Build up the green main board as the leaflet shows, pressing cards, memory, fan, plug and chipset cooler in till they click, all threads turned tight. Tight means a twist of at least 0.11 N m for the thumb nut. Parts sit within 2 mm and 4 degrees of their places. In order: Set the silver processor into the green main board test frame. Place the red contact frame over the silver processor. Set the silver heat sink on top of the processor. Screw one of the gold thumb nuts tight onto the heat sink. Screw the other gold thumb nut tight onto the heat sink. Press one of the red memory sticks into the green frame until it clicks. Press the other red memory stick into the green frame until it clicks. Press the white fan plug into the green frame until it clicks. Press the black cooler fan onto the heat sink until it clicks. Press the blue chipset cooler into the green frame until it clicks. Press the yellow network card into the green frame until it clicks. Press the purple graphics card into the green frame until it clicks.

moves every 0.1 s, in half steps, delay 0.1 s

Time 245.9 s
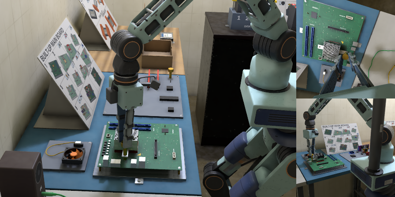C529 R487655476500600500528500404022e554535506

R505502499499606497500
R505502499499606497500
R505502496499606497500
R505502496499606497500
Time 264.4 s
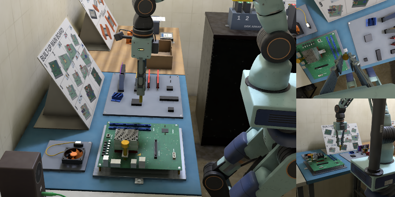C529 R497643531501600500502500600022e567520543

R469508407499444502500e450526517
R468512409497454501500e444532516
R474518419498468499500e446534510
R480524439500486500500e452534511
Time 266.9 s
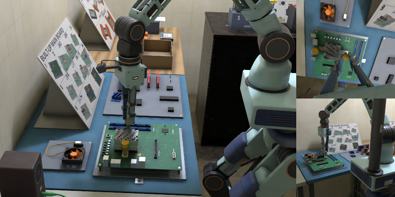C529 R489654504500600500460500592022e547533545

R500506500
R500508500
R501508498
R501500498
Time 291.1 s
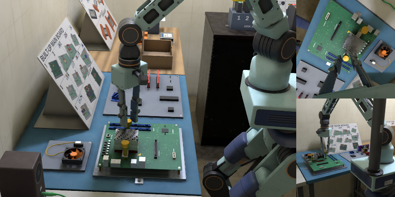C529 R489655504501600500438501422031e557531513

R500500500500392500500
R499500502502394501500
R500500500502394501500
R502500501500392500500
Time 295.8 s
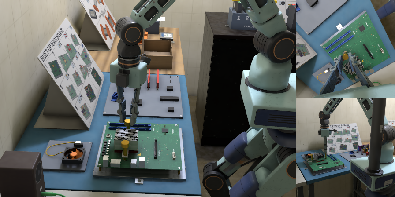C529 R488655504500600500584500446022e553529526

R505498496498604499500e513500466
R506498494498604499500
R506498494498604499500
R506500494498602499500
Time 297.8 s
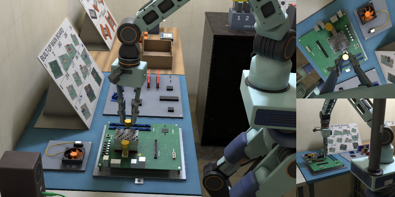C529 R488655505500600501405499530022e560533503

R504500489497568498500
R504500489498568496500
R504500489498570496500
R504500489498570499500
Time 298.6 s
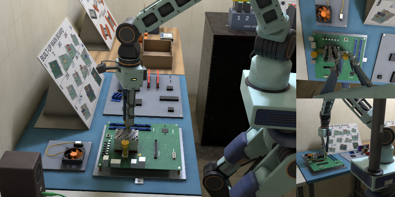C529 R488655505500600501477499597022e562538494

hold
R500500500500500500500
hold
hold
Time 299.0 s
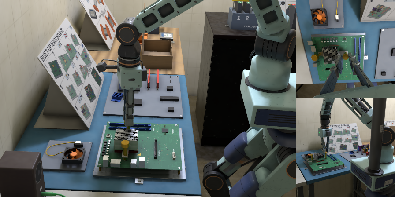C529 R488655505500600501480499598022e563538493

hold
R501500498500500500510
R501500498500500500509
hold
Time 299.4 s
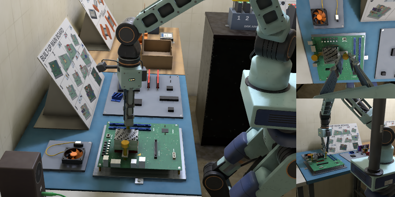C529 R488655505500600501480499598025e562538493

hold
R499500502500498500500
R501500498498478499500
R502500492498452499500
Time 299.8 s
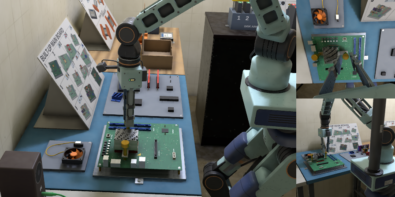C529 R488655505500600501474500596031e562538494

R501500494500432500500
R501500498499420502500
R499500497499414502500
R501498498500412500500
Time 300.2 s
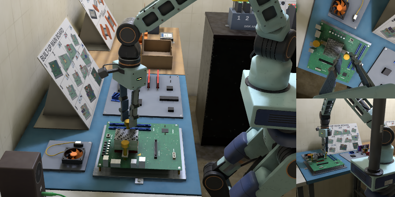C529 R489655504500600500426500567031e561535500

R499498497500412500500
R501498498500414500500
R500500500499414502500
R500500500499414502500
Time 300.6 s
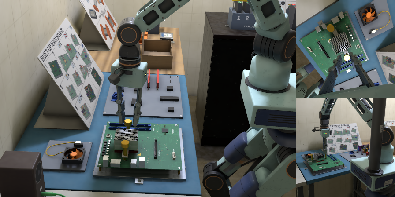C529 R489655504500600501401500516031e560533504

R499500502500420500500
R500500500500430500500
R500500500500456500500
hold
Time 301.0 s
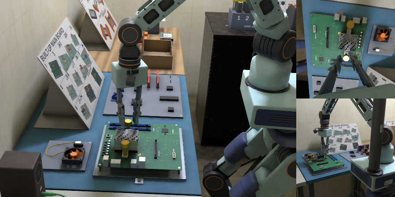C529 R489655504500600500408500460031e558531510

hold
R499500502500500500487
hold
R500500500
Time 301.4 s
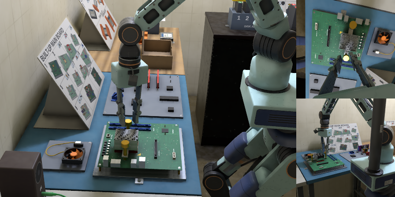C529 R489655504500600500409500458025e558531510

hold
hold
hold
R501500498500500500495
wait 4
R501500498498528499500
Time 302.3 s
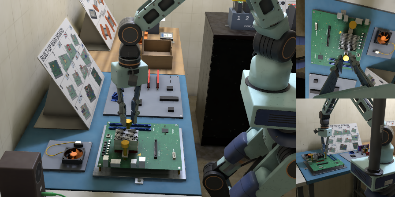C529 R488655504500600500409500458022e558531510

R501500498498556499500
R503500499501564498500
R503500499501562498500
R504500500499562497500
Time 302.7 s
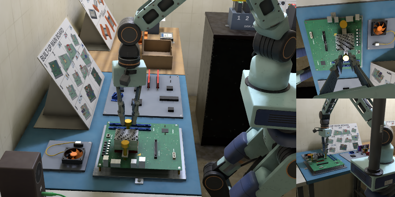C529 R488655504500600500400500494022e559532507

R504500500499560497500
R505500499499560497500
R507500500499560497500e506510474
R508500498499560497500
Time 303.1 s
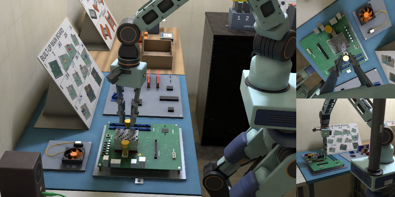C529 R488655504499600500408500538022e560533503

R508500498500560496500
R508502498500560496500
R511502497500560496500
R511502497499558497500
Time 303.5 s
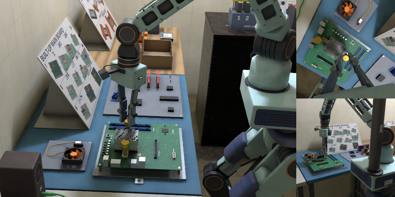C529 R487655504499600500429499570022e561535499

R512502495498558496500
R512502495499560495500
R513502494499556495500
R513502494499534495500
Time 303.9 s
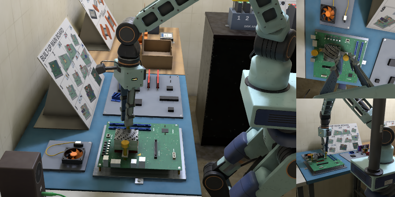C529 R487655505499600501471499596022e562537494

hold
R514502492498504496500
hold
hold
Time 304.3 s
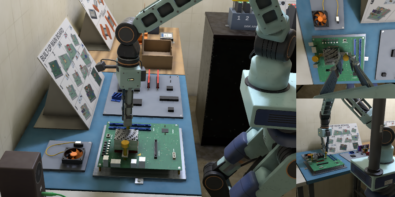C529 R487655505498600501481499598022e563538494

R501498498500500500500
hold
hold
hold
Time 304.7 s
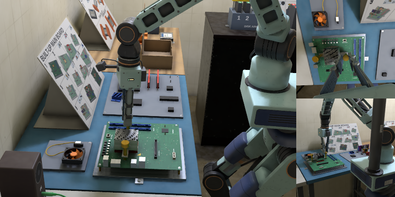C529 R487655505498600500481499598022e563538494

R500500500
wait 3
R500500500500500500510
R500500500500500500509
hold
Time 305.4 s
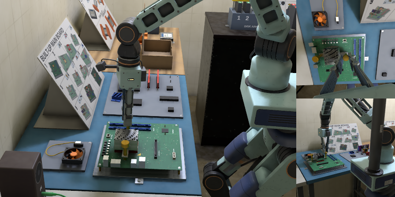C529 R487655505498600500481499598025e562538494

hold
hold
R504500498500482496500
R510500494500454496500
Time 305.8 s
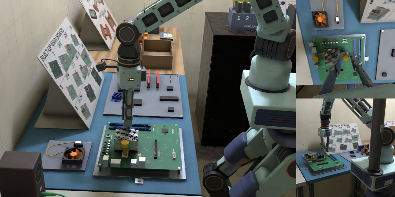C529 R487655505498600500479499598031e562538494

R510502494499428497500
R505500499500408500500
R501500498499396502500
R499500497499394502500
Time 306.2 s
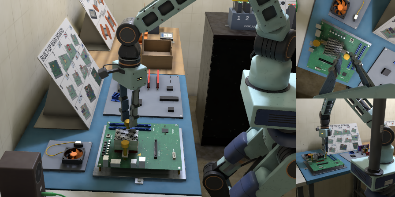C529 R489655504500600500422500563032e561534501

R499498497499394502500
R499498497500392500500
R499500502500392500500
R499500502500394500500
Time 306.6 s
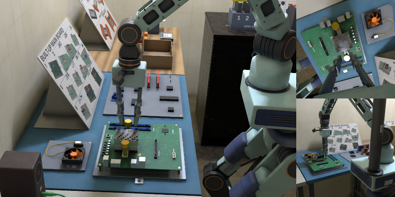C529 R488655504500600500401501488031e559532508

R501498503499394502500
R500498500499394502500
R500500500500394500500
R500500500500394500500
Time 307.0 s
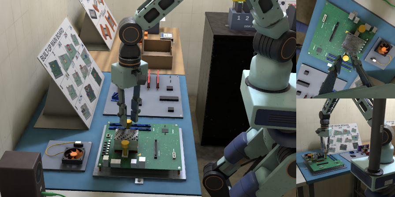C529 R489655504500600500432500427031e558530513

R499500502500394500500
R499500502502394501500
R500500500502392501500
R502500501500394500500
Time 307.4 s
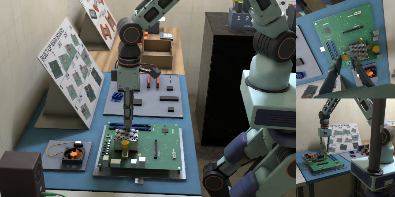C529 R489655504500600501515501401031e555529521

R499500502500394500500
R500500500500394500500
R500500500500394500500
R500500500500394500500
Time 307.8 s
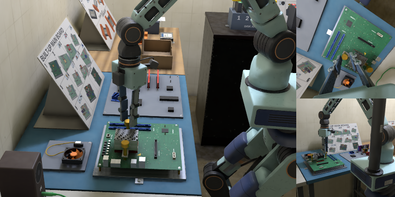C529 R489655504501600500581500441031e553529527

R500500500500392500500e494500522
R500500500500392500500
R502500501500392500500
R499500502500394500500
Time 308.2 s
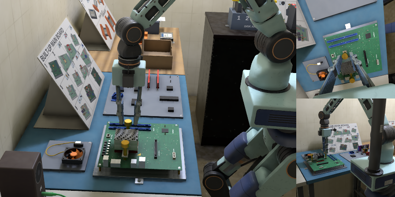C529 R489655504501600500598499518031e551530532

R499500502500394500500
R500500500500394500500
R500500500500394500500
R500500500500394500500
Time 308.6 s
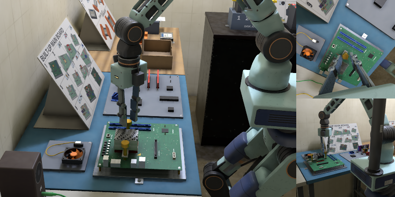C529 R489655504501600500564499577031e550531537

R500500500499392502500
R502502501500394500500
R499502502500404500500
R497500501500420500500
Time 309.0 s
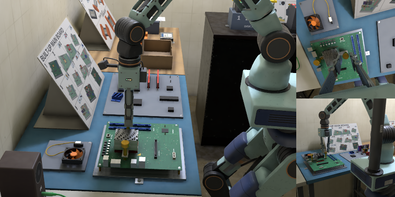C529 R489655504501600500490500600031e547532544

R500500500500448500500
R500500500500478500500
R500500500
R500500500500500500486
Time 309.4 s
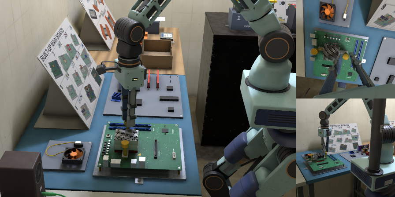C529 R488655504501600500460500591031e546534547

hold
hold
hold
hold
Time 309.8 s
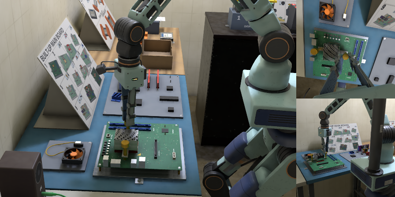C529 R488655504501600500460500592022e546534547

hold
R501500498500500500494
hold
hold
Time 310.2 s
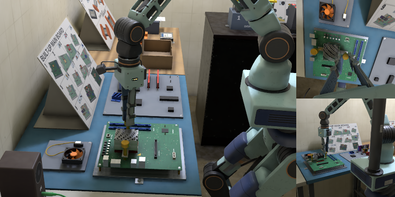C529 R488655504501600500460500592022e546534547

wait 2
R501500498500528500500
R501500498500556500500
R501500498500564500500
R501500498500562500500
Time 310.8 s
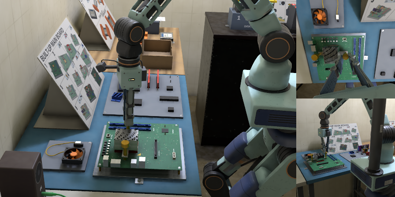C529 R488655504501600500490500600022e547533544

R501500498500560500500
R502500497499560502500e512492477
R502500497499564502500
R502498497498566499500
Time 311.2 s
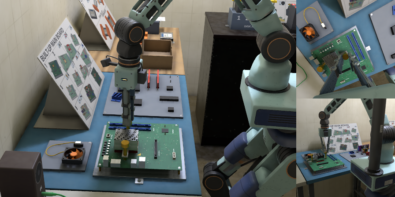C529 R488655504500600501535499594022e549531540

R501498498498568499500
R502498497498566499500
R502498497500550500500
R502498497499532502500
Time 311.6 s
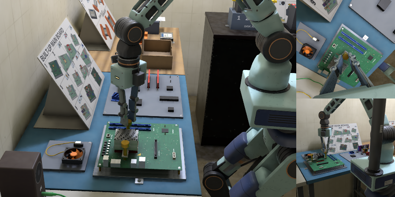C529 R488655504501600500570499572022e549531537

R502498497497526501500
R502498497498524499500
R502498497500524500500
R502498497500522500500
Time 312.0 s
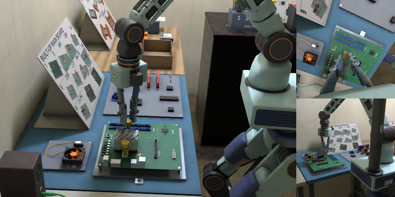C529 R488655504501600500582499557022e550531536

R502498497498522499500
R502498497498524499500
R502498497500524500500
R502498497500522500500
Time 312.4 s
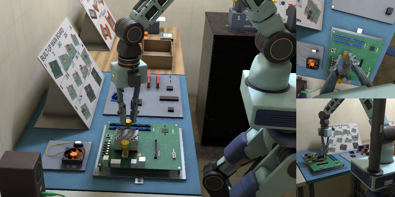C529 R488655504500600501591499541022e551530534

R502498497498522499500
R502498497498524499500
R502498497498524499500
R502498497500524500500
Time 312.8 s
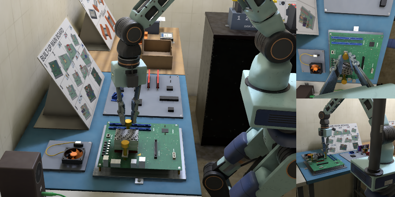C529 R488655504501600500597499525022e551530533

R504498498500522500500
R504498498498524499500
R500500500500494500500
hold
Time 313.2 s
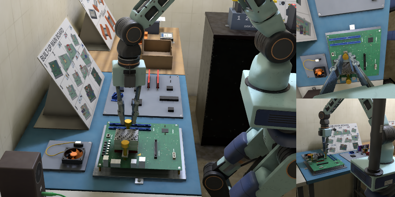C529 R488655504500600500599499513022e551530532

hold
hold
hold
R500500500500500500511
hold
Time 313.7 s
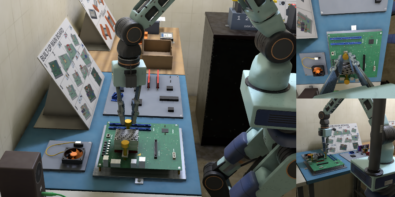C529 R488655504500600501598499519022e551530533

hold
R500500500
hold
hold
R501482503500500500489
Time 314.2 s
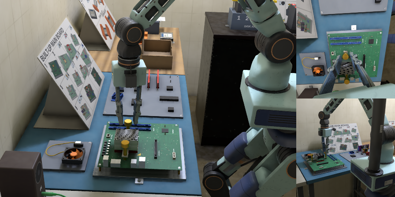C529 R488655504500600501598499519033e551530532

R504466509
R509460536500510500500
R514466562500524500500
R516474575500542500500
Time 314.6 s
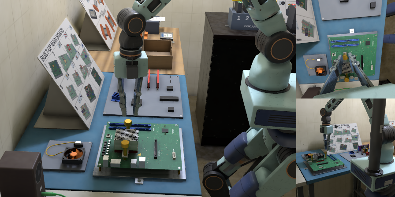C529 R490648511500600501599500511022e557526536

R517482577500556500500
R517490573498564499500
R516492570498566499500
R516494567501566498500
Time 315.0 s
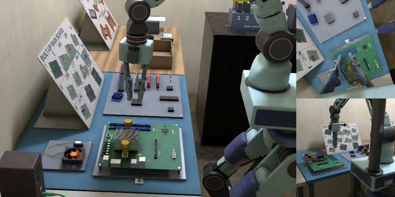C529 R493645526500600500596500472022e563523539

R515496565501564498500
R514498566501566498500
R516498567500566500500
R516498567500566500500
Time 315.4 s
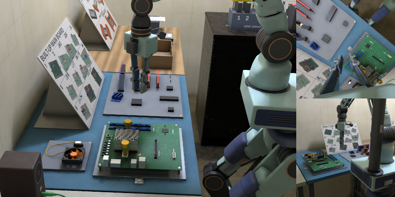C529 R497644542501600500566499425022e567520542

R514500566500564500500
R514502566501564498500
R516502567501564498500
R516502567500564500500
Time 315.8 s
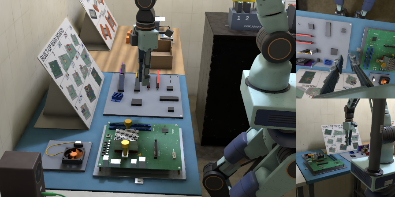C529 R500644554501600500529499404022e568520543

R514502566500564500500
R516504567500566500500
R516506567500564500500
R515506565500564500500
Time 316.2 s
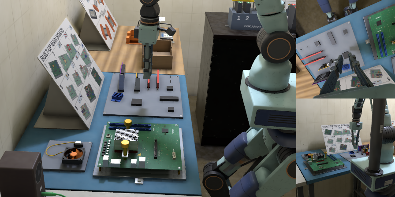C529 R503645569500600499480499402022e569520546

R515506565501564498500
R515508565501564498500
R514508566500564500500
R514508566502566501500
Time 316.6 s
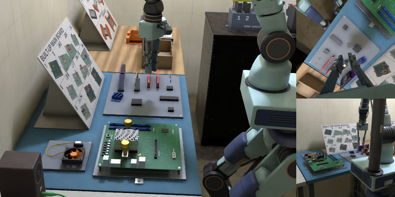C529 R507646583501600499437500423022e567521549

R516510567500566500500
R515514565500564500500
R516516567500564500500
R515522572501564498500e466522515
